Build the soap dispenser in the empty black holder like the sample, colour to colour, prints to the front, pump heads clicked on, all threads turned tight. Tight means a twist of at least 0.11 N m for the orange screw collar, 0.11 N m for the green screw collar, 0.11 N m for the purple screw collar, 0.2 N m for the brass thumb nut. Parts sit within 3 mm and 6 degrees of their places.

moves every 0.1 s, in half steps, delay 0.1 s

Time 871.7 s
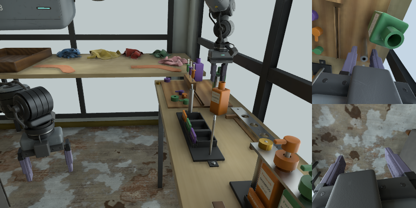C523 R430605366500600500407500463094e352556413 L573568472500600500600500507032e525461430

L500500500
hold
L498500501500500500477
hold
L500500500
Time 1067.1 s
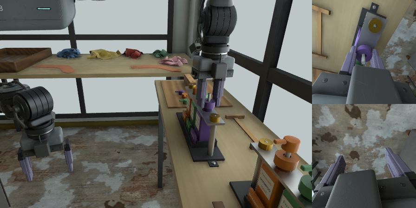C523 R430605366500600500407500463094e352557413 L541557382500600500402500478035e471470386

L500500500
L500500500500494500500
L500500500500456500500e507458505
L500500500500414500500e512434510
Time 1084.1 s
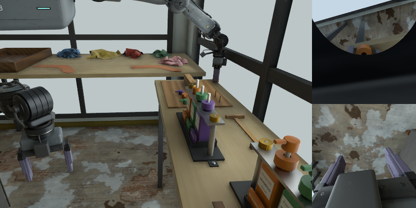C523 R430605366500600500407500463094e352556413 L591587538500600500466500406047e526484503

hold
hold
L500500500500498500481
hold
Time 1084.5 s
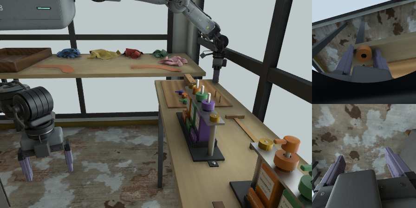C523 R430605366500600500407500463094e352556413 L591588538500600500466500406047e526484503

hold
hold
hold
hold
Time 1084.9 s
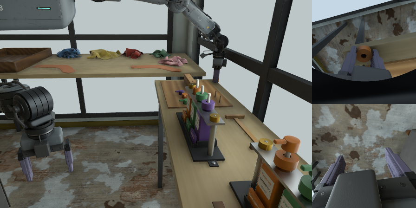C523 R430605366500600500407500463094e352556413 L591588538500600500466500406035e526484503

L500498500
L498480496500502500500
L496462488500506500500
L487456462500514500500
L475460436500522500500
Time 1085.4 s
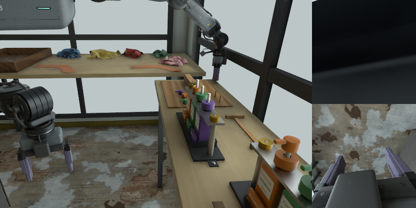C523 R430605366500600500407500463094e352556413 L590584537500600500464500407035e528479501

L465462412500530500500
L457464396501534502500
L452464390501536502500
L453462387501538502500
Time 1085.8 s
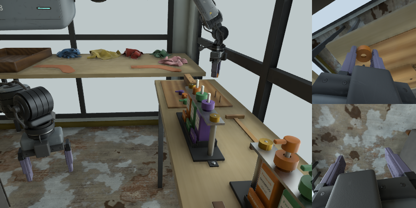C523 R430605366500600500407500463094e352556413 L583575519501600500445501416035e531457484

L453462389499538503500
L454464391499538503500e480446403
L454464391498538501500
L455464388498538501500
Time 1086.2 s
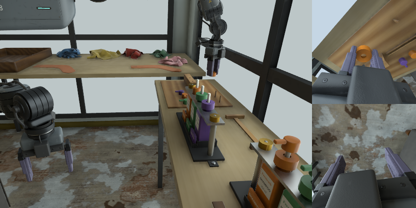C523 R430605366500600500407500463094e352556413 L572567495500600501423501436035e528442462

L455462388501538502500
L454462391501538502500
L454462391500536500500
L456462390498536501500
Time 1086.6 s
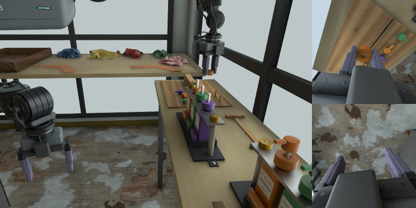C523 R430605366500600500407500463094e352556413 L562558470500600501408501461035e519432441

L456462390499538503500
L456462390501538502500
L456464390500538500500
L454464391498538501500
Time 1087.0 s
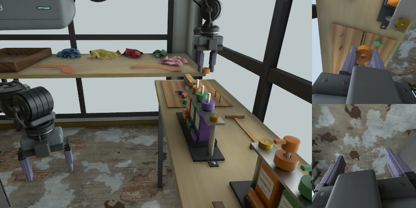C523 R430605366500600500407500463094e352556413 L552550445500600501401500489035e503424425

L455466393498536501500
L459470395500534500500
L468484418500528500500
L477498445500520500500
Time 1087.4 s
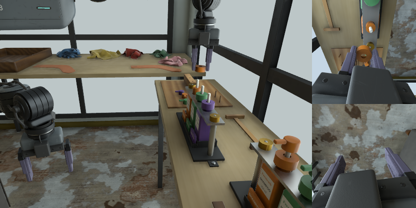C523 R430605366500600500407500463094e352556413 L541542422500600500402500518035e487419415

L487504470500512500500
hold
hold
hold
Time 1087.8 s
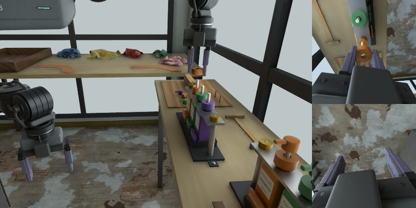C523 R430605366500600500407500463094e352556413 L538542413501600500404500528035e482419411

L503510501498488501500
L504520498498478501500
L504526498500480500500
L502526499500488500500
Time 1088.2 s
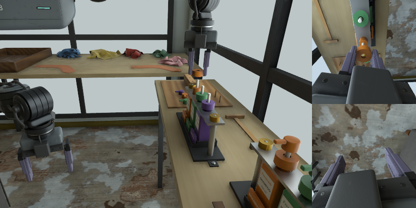C523 R430605366500600500407500463094e352556413 L538545413500600500402500519035e484420412

L503528501500494500500
L503530501e506532477
L500526500e501530475
L497520499
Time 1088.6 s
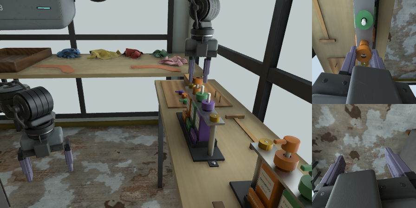C523 R430605366500600500407500463094e352556413 L539551413500600500401500513035e487425409

L500514500
L501510502500496500500
L500506500500476500500
L500504500500454500500
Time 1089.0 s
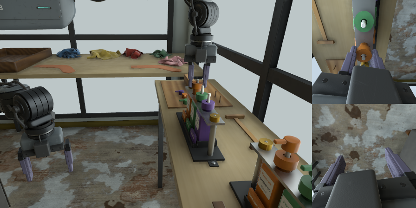C523 R430605366500600500407500463094e352556413 L539555413500600500401500512035e488428407

L498502501500444500500
L498500501500442500500
L500500500500442500500
L500502500500442500500
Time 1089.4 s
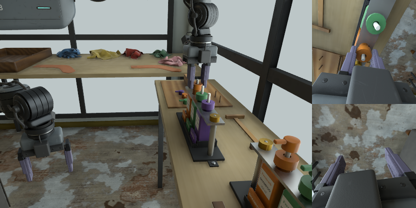C523 R430605366500600500407500463094e352556413 L539555414500600500404500473035e490426410

L500502500500442500500e513488522
L500502500500446500500e533476553
L500504500500466500500e534480550
L502506499
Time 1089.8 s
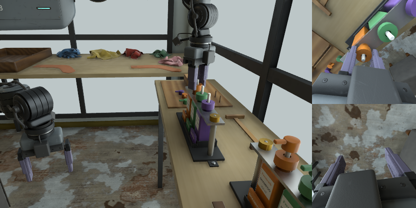C523 R430605366500600500407500463094e352556413 L538556413500600500424500435035e494423417

hold
L500502500502500499504
hold
hold
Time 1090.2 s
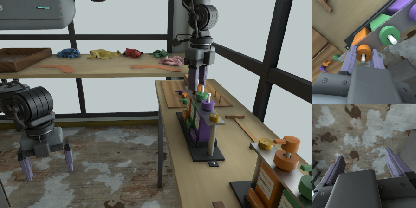C523 R430605366500600500407500463094e352556413 L539556413500600500428500431035e496422419

L501502502500502500500
hold
hold
L500502500500548500500
